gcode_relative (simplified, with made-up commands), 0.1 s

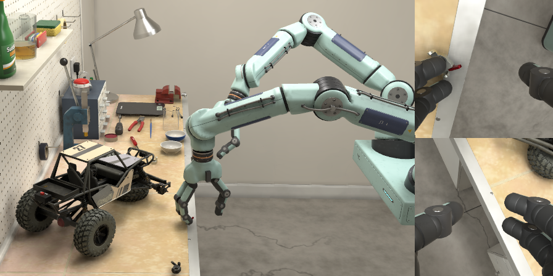R 732 -51 139, 43 45 -79, 86 -48 19, 45, tips 0 -35 177, 15 32 178, -15 33 178. L 770 200 32, -4 -1 -100, -94 -34 4, 79, tips 0 51 177, 15 -51 176, -15 -49 178. Camera 875 1724 860, -7 -93 -36, -100 5 4

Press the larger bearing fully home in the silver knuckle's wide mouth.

T1 G91 G1 X0.0 Y-0.1 Z0.0 A0.0 B0.0 C0.0 S45.4
T2 G91 G1 X-1.9 Y-0.5 Z-3.8 A0.0 B0.0 C0.0 S78.4
T2 M100 (index) 0.0 1.4 0.9
